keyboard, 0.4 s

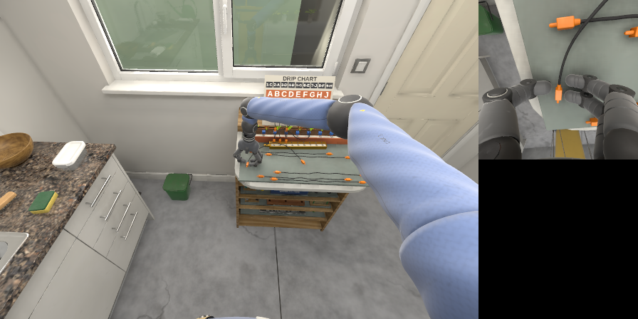R 46 856 774, -1 100 0, 97 1 -23, 21, tips 0 -22 159, 15 21 160, -15 22 160. Base. Camera 1711, 0 73 68, 100 0 0

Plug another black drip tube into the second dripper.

> f2 s1 x9 thumb 0 5 0 index 0 -5 0 middle 0 -5 0
